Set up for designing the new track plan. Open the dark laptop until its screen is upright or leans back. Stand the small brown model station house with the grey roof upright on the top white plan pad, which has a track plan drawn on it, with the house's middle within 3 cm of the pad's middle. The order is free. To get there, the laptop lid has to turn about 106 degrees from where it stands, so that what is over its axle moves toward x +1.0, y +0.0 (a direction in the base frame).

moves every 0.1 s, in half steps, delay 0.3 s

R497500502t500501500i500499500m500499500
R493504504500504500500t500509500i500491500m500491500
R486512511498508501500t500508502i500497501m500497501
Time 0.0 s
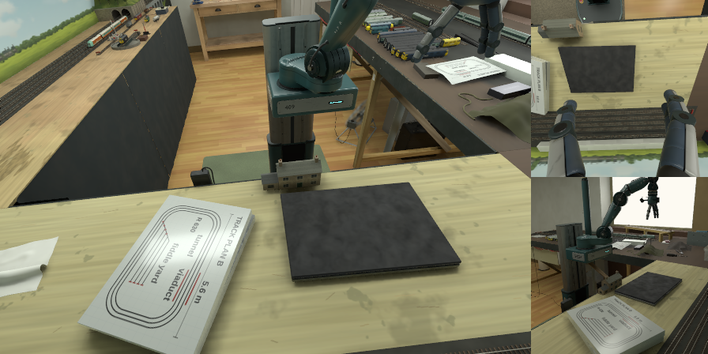C543 R582545372500600500600500508106t500437622i510562623m490562623e554517414

R475526517497516502500t500514504i500490503m500490503
R465540524495526503500t500502499i500497499m500497499
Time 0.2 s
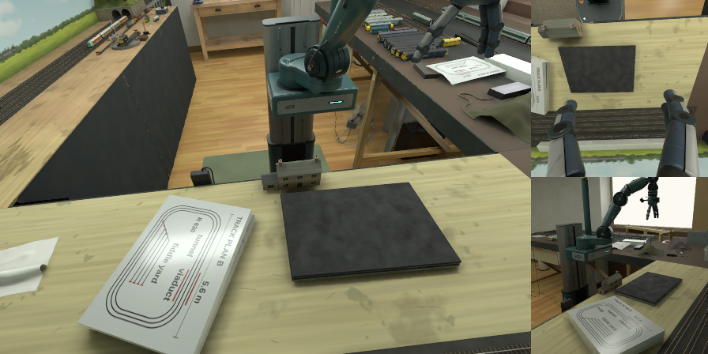C543 R582545372500600500600500508106t500438622i510561623m490561623e554517414

R457550529493532504500t500499498i500499499m500499499
R453554531493534504500t500497497i500501498m500501498
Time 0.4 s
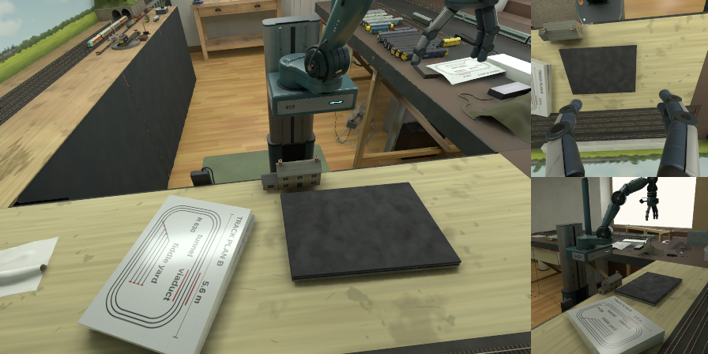C543 R580548373499600499600501502096t500446624i510557625m490557625e551514418

R453556531494536506500t500500499
R453558531494536506500t500513502i500489502m500489502
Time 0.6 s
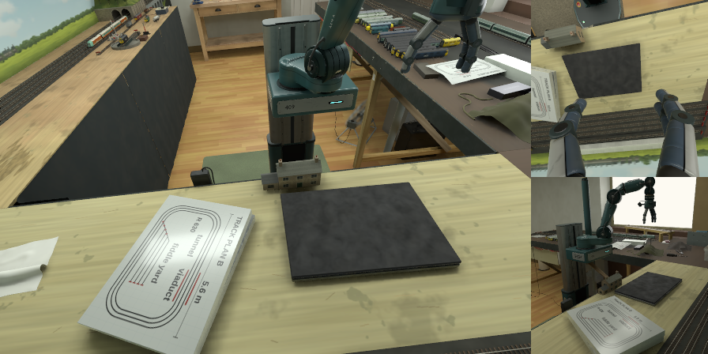C543 R577552375498600498600502493090t500448624i510552625m490552625e549512421

R453558531494536506500t500501500i500498500m500498500
R452556529494536506500t500509501i500493501m500493501
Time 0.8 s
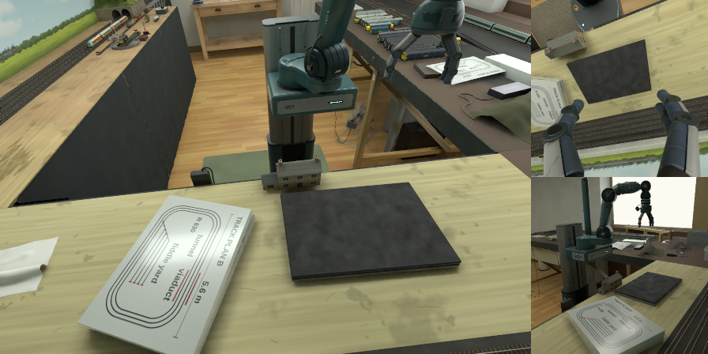C543 R572558378495600495598503479094t500446623i510554624m490554624e544510428

R453556531494536506500t500496499i500503499m500503499
R453556531494536506500t500506500i500496500m500496500
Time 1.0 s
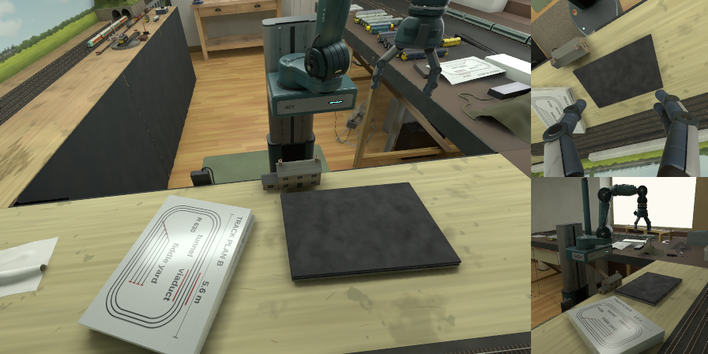C543 R565566382492599493593505462082t500452624i510549625m490549625e540510435

R453556531494536506500t500494499i500504499m500504499
R453556531495536503500t500495499
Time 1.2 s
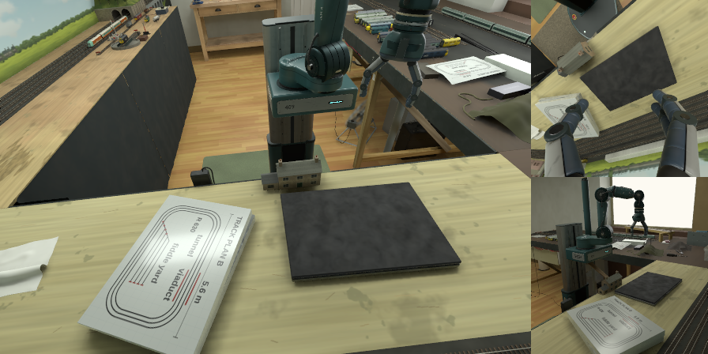C543 R562571384489599493588506453080t500453624i510548624m490548624e539510437

R452556529493536504500
R452556529494536506500
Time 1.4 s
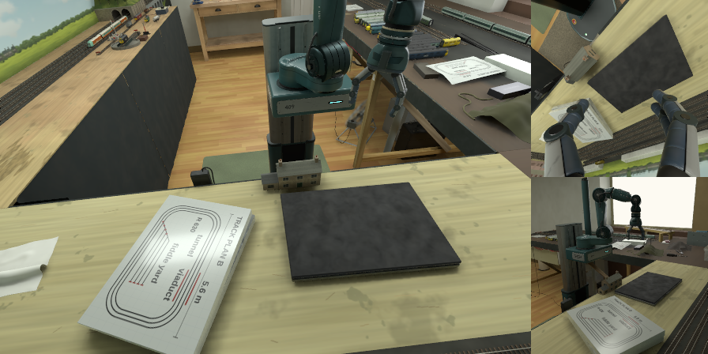C543 R556579388485599492578507438080t500453623i510548624m490548624e537510442

R462546526496530505500
R474532518497520502500
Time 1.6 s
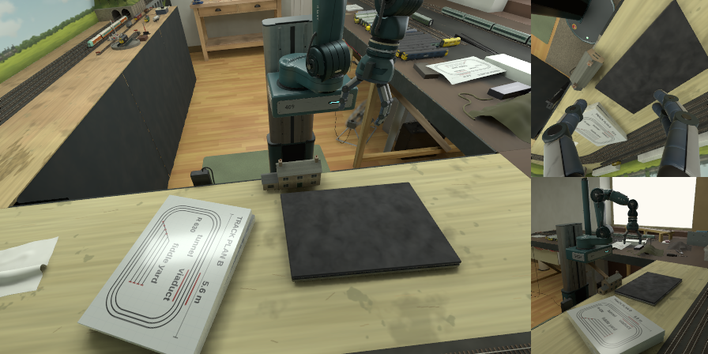C543 R550585391483598492569506428088t500449623i510551624m490551624e536510445

R479522512497514502500
R480520510498512504500e510500501
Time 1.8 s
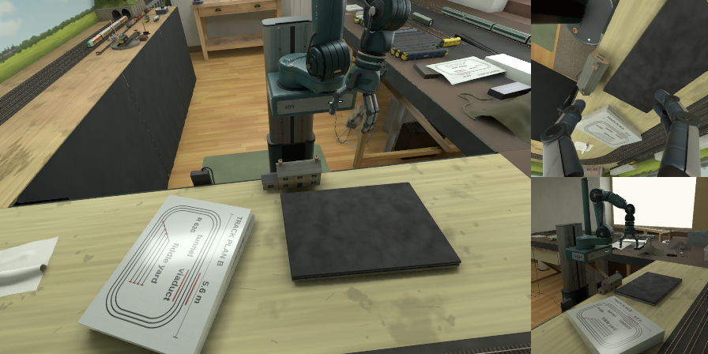C543 R546591394480598492560506420089t500448623i510552624m490552624e537510446

R484520508498512501500e538498505
R483522510498514501500e562496509
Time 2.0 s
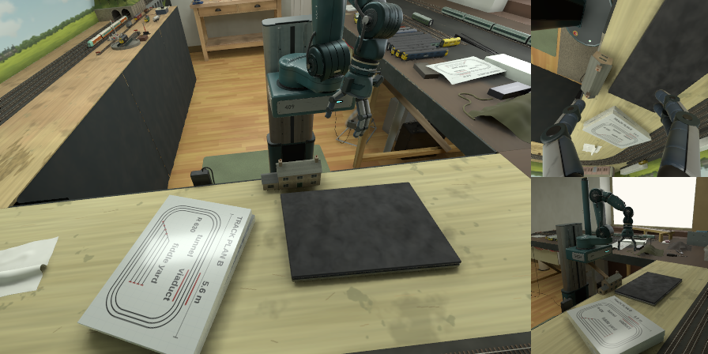C543 R544593395479597492555505417089t500448623i510552624m490552624e537510446

R474532518496520505500e565496503
R465540524496526505500e551498492
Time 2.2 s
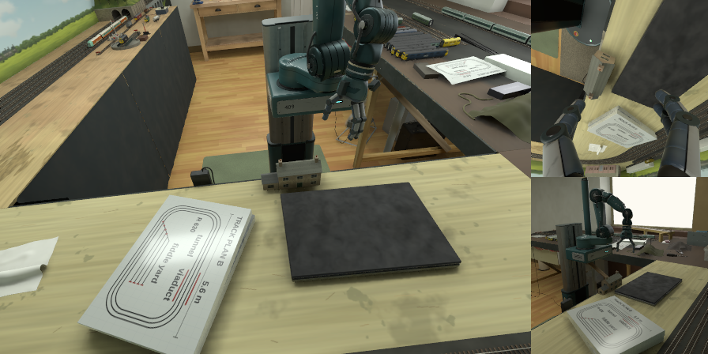C543 R542596396478597493551505414089t500448623i510552624m490552624e540510447

R459546525495530503500e535500481
R453552526493534504500e519504470
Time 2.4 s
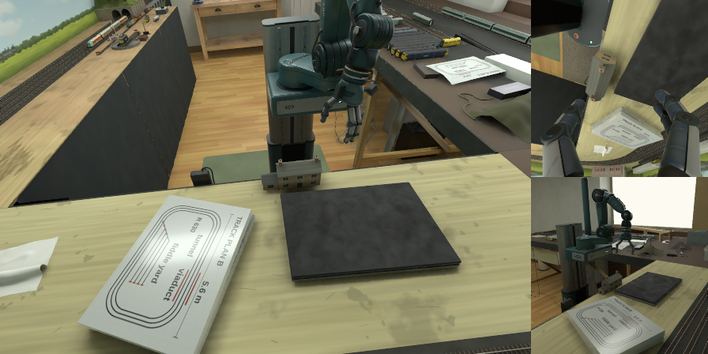C543 R540599397476597493545504411089t500448623i510552624m490552624e547510447

R453552526494534506500e505508466
R461544524494530506500e497512469
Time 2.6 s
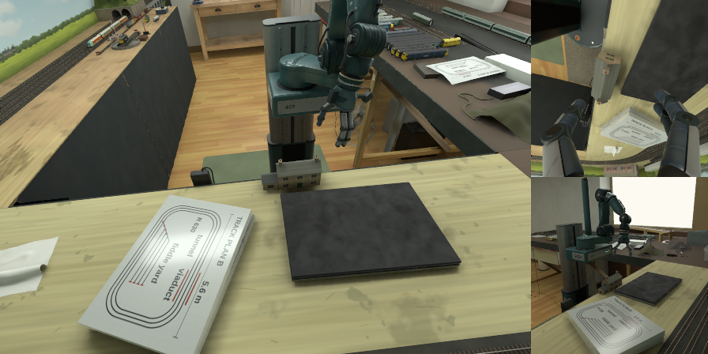C543 R536604400474597494535503406089t500448623i510552624m490552624e551510445

R471532518496522505500e495512477
R481520511497514502500e497510488
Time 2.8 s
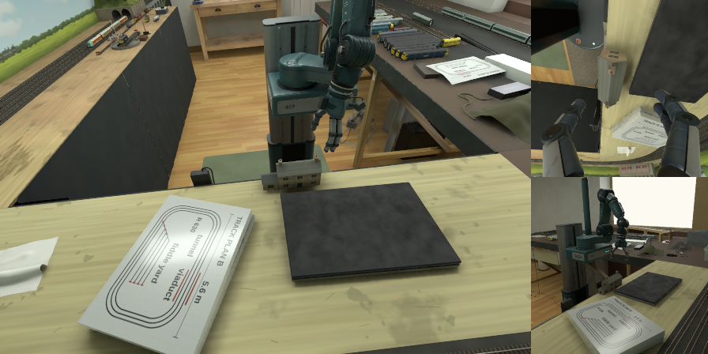C543 R532609402473596495525502403089t500448622i510552624m490552624e552510443

R490510506
R495502503500502500500
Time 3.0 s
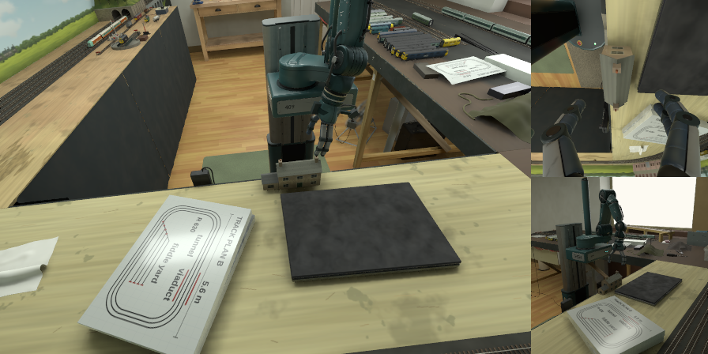C543 R529613404470595496515501401089t500448622i510552624m490552624e551511439

hold
R497500499
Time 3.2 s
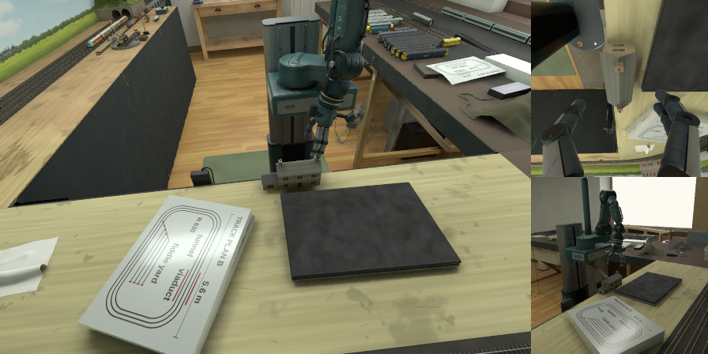C543 R527615405470595496511500401089t500448622i510552624m490552624e551513437

hold
hold
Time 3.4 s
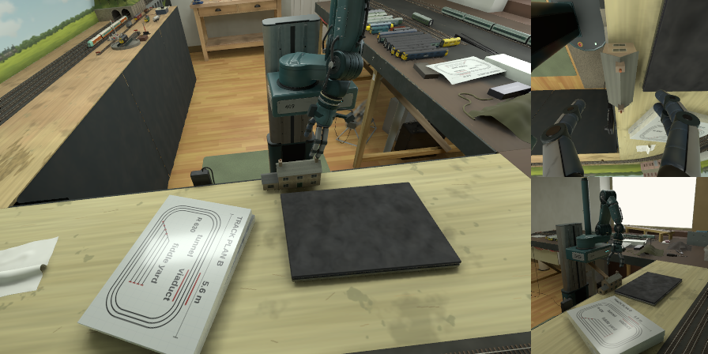C543 R527615405470595497510500401089t500448622i510552624m490552624e551513437

hold
hold
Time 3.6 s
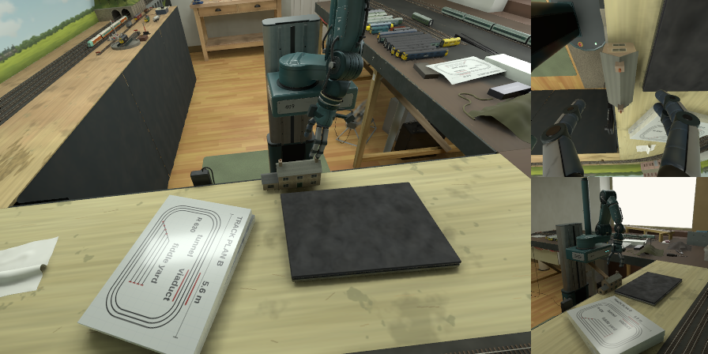C543 R527615405470595497510500401089t500448622i510552624m490552624e551513437

R494500501
hold
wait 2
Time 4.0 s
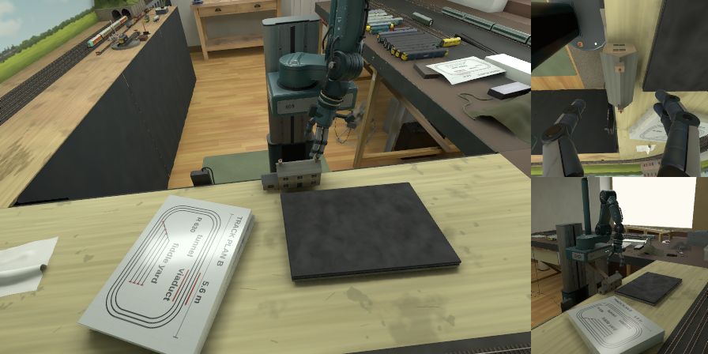C543 R527615405470595497510500401089t500448622i510552624m490552624e551513437

R494514501t500502500
R487530498t500510501i500494501m500494501
